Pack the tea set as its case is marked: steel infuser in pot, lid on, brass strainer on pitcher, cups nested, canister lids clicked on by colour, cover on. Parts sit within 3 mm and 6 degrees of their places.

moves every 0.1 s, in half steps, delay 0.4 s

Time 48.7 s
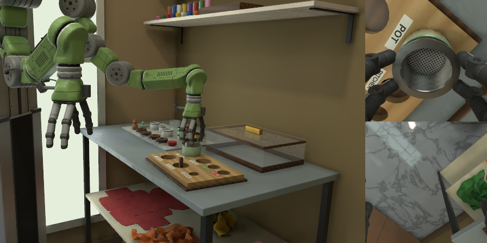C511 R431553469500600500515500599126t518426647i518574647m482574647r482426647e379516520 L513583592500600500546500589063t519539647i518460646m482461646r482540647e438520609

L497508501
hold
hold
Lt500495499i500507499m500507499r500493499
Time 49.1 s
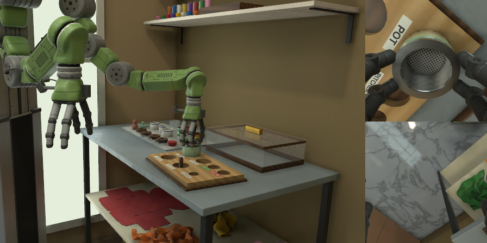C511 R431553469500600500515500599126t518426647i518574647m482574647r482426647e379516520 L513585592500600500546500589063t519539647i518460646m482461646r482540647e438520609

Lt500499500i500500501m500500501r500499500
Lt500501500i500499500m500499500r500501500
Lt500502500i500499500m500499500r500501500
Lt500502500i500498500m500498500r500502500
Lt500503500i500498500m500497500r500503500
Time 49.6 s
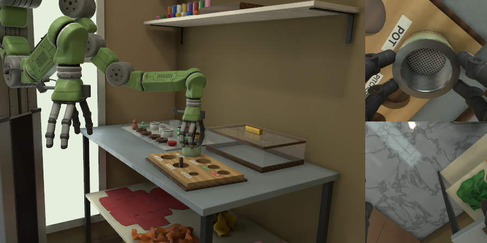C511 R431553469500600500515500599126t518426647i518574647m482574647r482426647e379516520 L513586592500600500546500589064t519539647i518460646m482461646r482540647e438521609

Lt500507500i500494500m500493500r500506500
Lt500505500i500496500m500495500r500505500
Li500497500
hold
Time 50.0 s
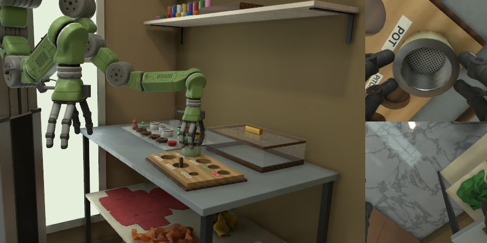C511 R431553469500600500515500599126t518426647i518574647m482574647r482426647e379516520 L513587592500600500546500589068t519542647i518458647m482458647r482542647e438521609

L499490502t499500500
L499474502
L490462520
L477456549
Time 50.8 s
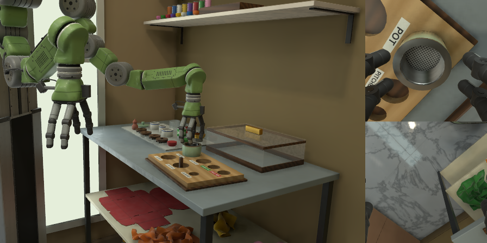C511 R431553469500600500515500599126t518426647i518574647m482574647r482426647e379516520 L512581595500600500546500589078t518547647i518453647m482453647r482547647e437521610

L455502599t500488500i500512500m500512500r500488500
L455502599t500488500i500512500m500512500r500488500
L454502598t500496499i500506499m500506499r500494499
L453502600t500498500i500502500m500502500r500498500
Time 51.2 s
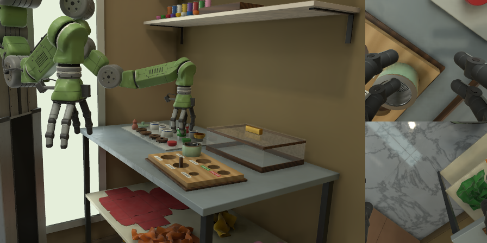C511 R431553469500600500515500599126t518426647i518574647m482574647r482426647e379516520 L502577615501600500546500589057t518536647i518464647m482464647r482537647e427524617

L453502600t500499500i500502500m500502500r500498500
L453502600t500494499i500507499m500507499r500493499
L454500598t500498500i500502500m500502500r500498500
L454500598
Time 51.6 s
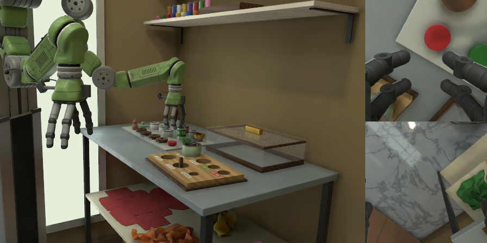C511 R431553469500600500515500599126t518426647i518574647m482574647r482426647e379516520 L493577636500600500546500589034t518525646i518475646m482475646r482525646e418526623

L454502598
Re500502500 L455502599e494488522
L455500599
L454500598
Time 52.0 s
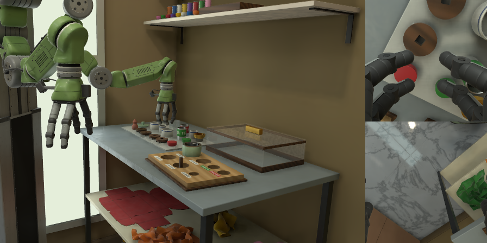C511 R431553469500600500515500599126t518426647i518574647m482574647r482426647e379516520 L481578660500600499546500589028t518522646i518478646m482478646r482522646e411526628

L454502598
L454500598
L454500598
L455500597
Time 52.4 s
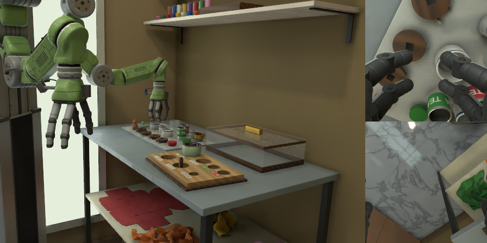C511 R431553470500600500515500599126t518426647i518574647m482574647r482426647e379516520 L472578678500600499546500589029t518522646i518477647m482478647r482523647e411524632

L454500598
L454500598
L455502597
L455504597
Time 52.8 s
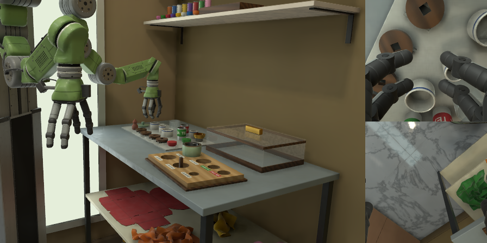C511 R431553470500600500515500599126t518426647i518574647m482574647r482426647e379516520 L461579702500600499546501589029t518522646i518477647m482477647r482523647e412522643

L456510595
L457516589
L466520571
L478524543
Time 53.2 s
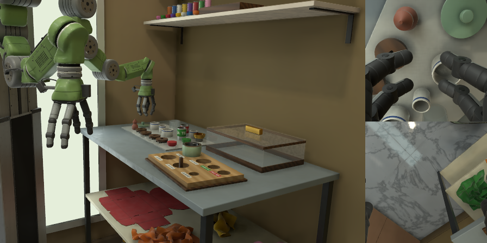C511 R431553470500600500515500599126t518426647i518574647m482574647r482426647e379516520 L451580723500600499546501589029t518522647i518477647m482477647r482523647e413518657

L490520517
L496510502
hold
hold
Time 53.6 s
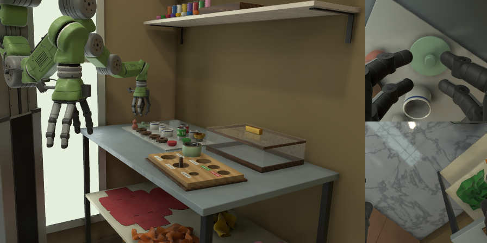C511 R431552470500600500515500599126t518426647i518574647m482574647r482426647e379516520 L444584738500600499546501589029t518522647i518477647m482477647r482523647e413514667

hold
hold
hold
hold
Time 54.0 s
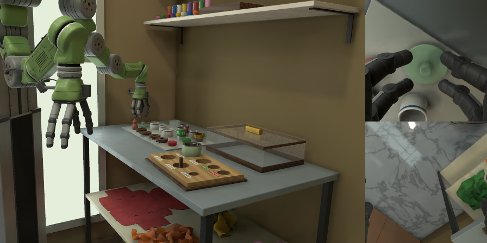C511 R431553470500600500515500599126t518426647i518574647m482574647r482426647e379516520 L443586739500600500546500589029t518522647i518477647m482477647r482523647e413513669

hold
L498508496
L498520496
L499532497
L499538497
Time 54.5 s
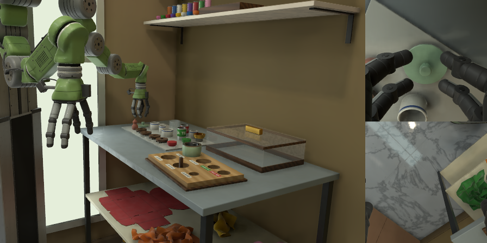C511 R431552470500600500515500599126t518426647i518574647m482574647r482426647e379516520 L443586740500600500546500589029t518522647i518477647m482477647r482523647e413513669

L498532499
L498522499
L498510499
hold
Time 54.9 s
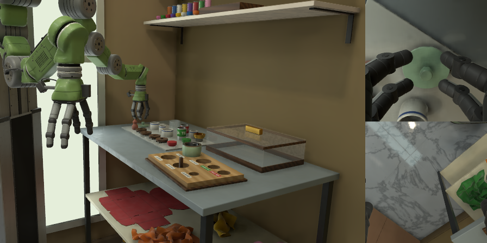C511 R431553470500600500515500599126t518426647i518574647m482574647r482426647e379516520 L443590739500600500546500589029t518522647i518477647m482477647r482523647e414514669

hold
Lt500497500i500503500m500503500r500497500
Lt500495500i500505500m500505500r500495500
Lt500495500i500505500m500505500r500495500
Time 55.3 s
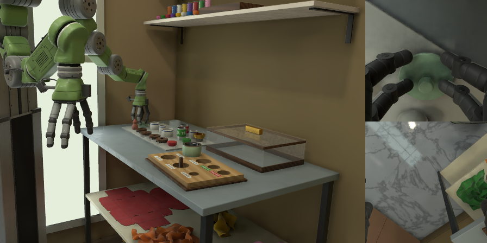C511 R431552470500600500515500599126t518426647i518574647m482574647r482426647e379516520 L443596739500600500546500589029t518522647i518477647m482477647r482523647e414514670

Lt500495500i500505500m500505500r500495500
Lt500495500i500505500m500505500r500495500
Lt500495500i500505500m500505500r500495500
Lt500495500i500505500m500505500r500495500
Lt500495500i500505500m500500499r500500499
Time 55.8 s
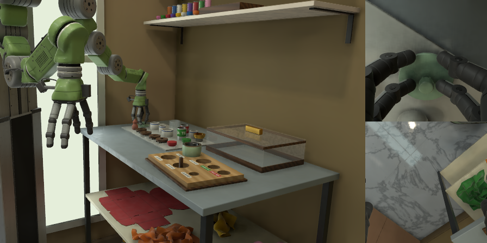C511 R431552470500600500515500599126t518426647i518574647m482574647r482426647e379516520 L443596739500600500546500589020t518517646i518482647m482482647r482518647e414514670

Lt500495500i500505500m500500499r500500499
Lt500495500i500505500
Lt500496500i500505500
Lt500499499i500502499m500503499r500497499
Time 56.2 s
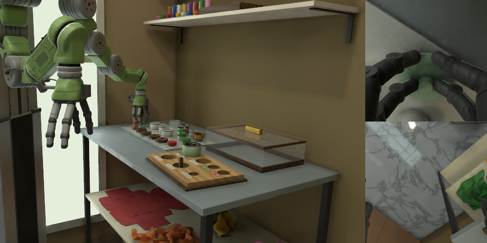C511 R431552470500600500515500599126t518426647i518574647m482574647r482426647e379516520 L443596739500600500546500589007t518511647i518488647m482485647r482516647e414514670

Lt500496497i500507496m500508497r500492497
Lt500493496i500511494m500513495r500487495
Lt500495498i500508496m500509497r500491497
Lt500499500i500503499m500504499r500496499
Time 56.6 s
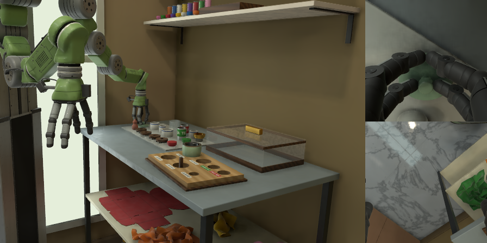C511 R431552470500600500515500599126t518426647i518574647m482574647r482426647e379516520 L443596739500600500546500589000t518506647i518492647m482484647r482516647e414514670

hold
Lt500499499i500502499
L498494499
L499482497
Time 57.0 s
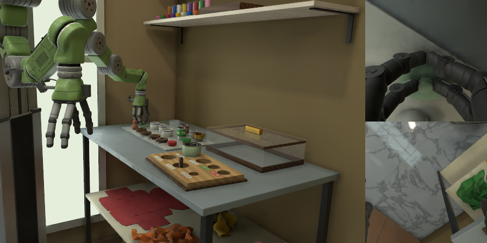C511 R431552470500600500515500599126t518426647i518574647m482574647r482426647e379516520 L443596739500600500546500589000t518506646i518494646m482486646r482515646e414514670

L499466494t500498499i500503498
L507446476
L517432454i500503499
L528444428
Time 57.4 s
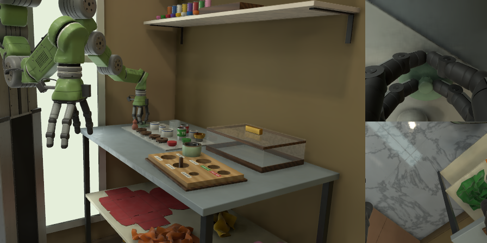C511 R431552470500600500515500599126t518426647i518574647m482574647r482426647e379516520 L443594739500600500546500589000t518507646i518493646m482485646r482515646e414514670

L537462410
L539478402497500501500
L540488400
L541494399
